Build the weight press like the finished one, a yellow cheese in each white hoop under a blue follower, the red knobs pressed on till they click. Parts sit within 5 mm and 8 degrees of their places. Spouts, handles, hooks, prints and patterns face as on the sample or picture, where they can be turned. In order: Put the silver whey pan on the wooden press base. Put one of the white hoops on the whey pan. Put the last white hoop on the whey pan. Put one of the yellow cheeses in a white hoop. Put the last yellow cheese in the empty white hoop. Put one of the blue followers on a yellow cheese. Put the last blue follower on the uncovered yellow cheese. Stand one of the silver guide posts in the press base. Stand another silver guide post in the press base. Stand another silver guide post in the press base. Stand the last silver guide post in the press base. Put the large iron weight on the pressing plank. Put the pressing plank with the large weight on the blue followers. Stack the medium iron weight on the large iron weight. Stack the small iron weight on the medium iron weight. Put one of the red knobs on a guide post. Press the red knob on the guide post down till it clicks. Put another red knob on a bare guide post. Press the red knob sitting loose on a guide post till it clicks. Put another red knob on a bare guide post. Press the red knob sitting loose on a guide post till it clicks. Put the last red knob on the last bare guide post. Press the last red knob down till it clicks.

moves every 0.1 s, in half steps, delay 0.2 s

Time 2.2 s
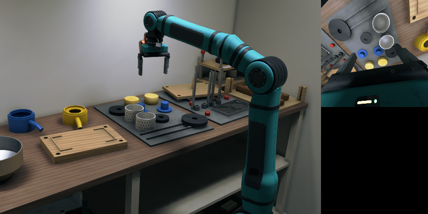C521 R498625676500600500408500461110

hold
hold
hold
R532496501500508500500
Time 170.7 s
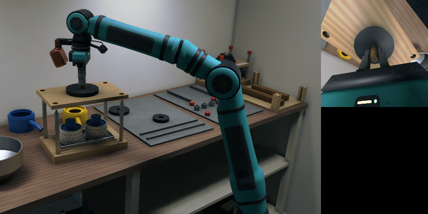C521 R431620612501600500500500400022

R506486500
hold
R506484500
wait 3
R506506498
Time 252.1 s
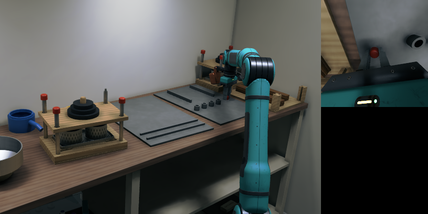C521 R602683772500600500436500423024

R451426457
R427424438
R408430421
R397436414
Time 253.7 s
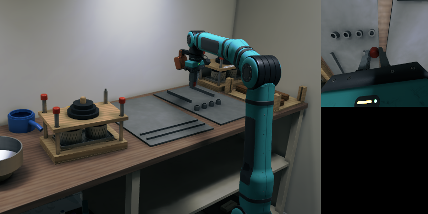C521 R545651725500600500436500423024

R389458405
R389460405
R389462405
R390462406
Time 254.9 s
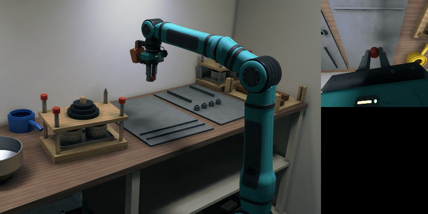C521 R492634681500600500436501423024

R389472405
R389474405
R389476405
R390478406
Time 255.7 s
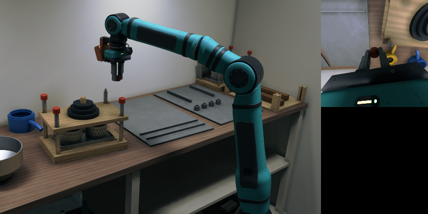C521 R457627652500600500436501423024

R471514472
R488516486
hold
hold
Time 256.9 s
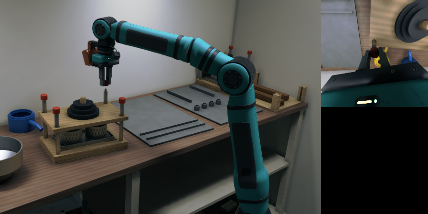C521 R449630646500600500436500423024

hold
R504512499
R503526497
R503532497
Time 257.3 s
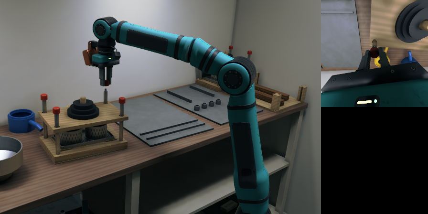C521 R450631646500600500436500423024

R503528497
R504518499
hold
hold
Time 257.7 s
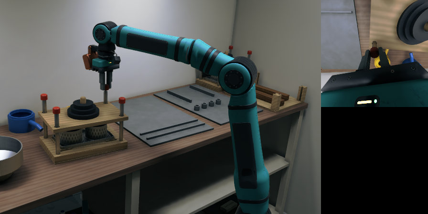C521 R450636646500600500436500423024

R502498499
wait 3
R504496499500500500510
R504496499500500500509
hold
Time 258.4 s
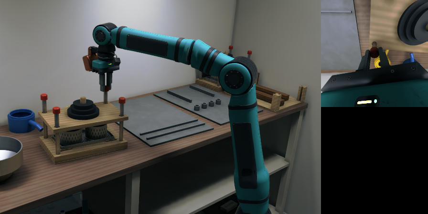C521 R450636646500600500436500423024

hold
R502496499
R502486499
R502474499
R502468499
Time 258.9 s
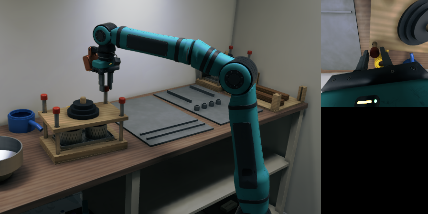C521 R450636646500600500436500423033

R504470499
R504476499
R504482499
R503488497
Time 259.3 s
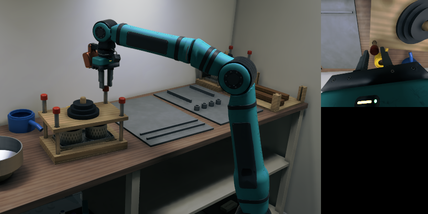C521 R450632646500600500436500423033

hold
hold
R502496499500500500467
hold
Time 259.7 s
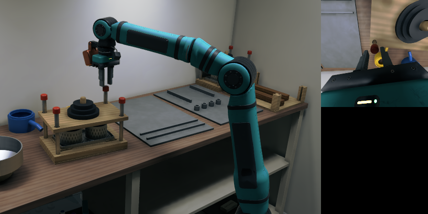C521 R450631646500600500436500423033

hold
hold
R504498499
R504504499
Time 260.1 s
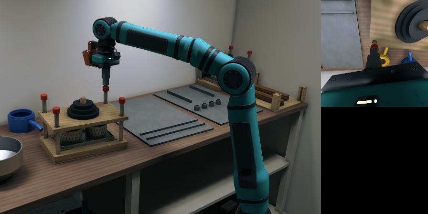C521 R450631646500600500436500423000

R504510499
R502510499
hold
R502502499
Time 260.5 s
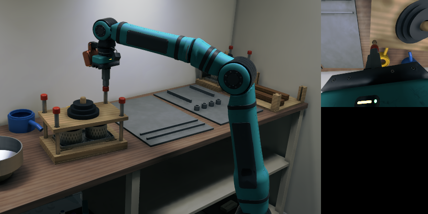C521 R450632646500600500436500423000

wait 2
R502514499
R500524500
R498534501
R497542503
R497544503
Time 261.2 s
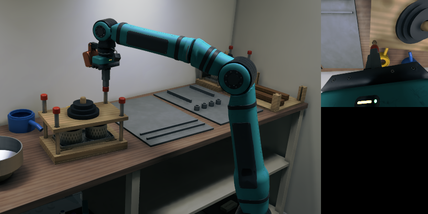C521 R450632645500600500436500423000

R497542503
R498532501
R500520500
R502510499
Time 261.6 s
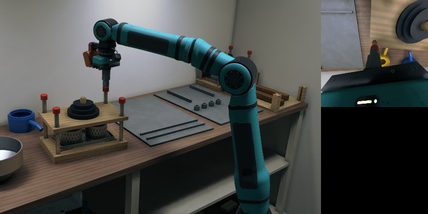C521 R450632646499600500436500423000

R503504497
R503502497
hold
hold
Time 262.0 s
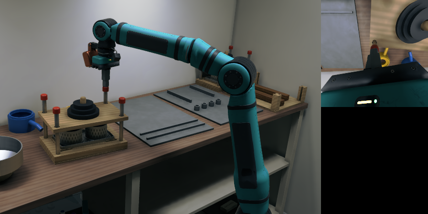C521 R450632646500600500436500423000

hold
R509476495501500502510
R518450493501500502540
R538422484500500500540
R559408474500500500540
R568410469
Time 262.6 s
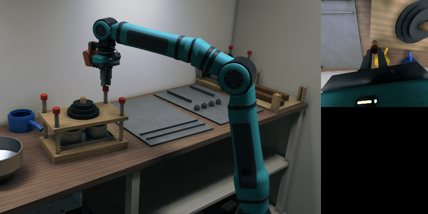C521 R451628645500600500436500423039

R570420468500500500509
R558438472
R546456480500500500504
R531470487
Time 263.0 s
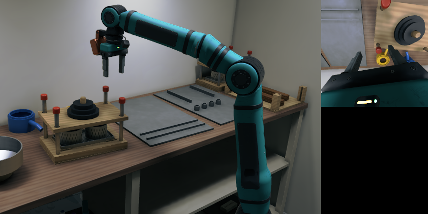C521 R461615641500600500436500423076

R521480490
R513486494
hold
hold
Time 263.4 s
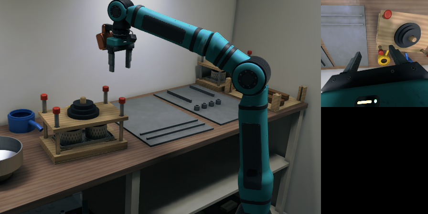C521 R465611639500600500436500423080

hold
hold
hold
hold
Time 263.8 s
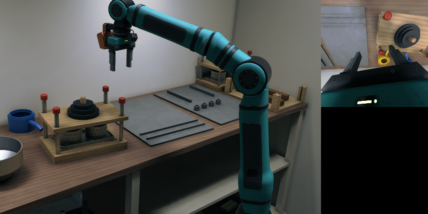C521 R466610638500600500436500423080

hold
hold
hold
hold
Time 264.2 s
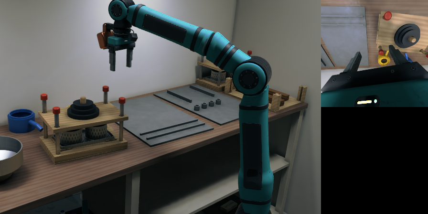C521 R466610638500600500436500423080

hold
hold
hold
hold
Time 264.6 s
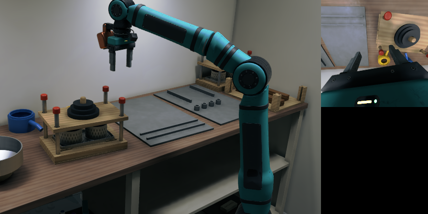C521 R466610638500600500436500423080

done
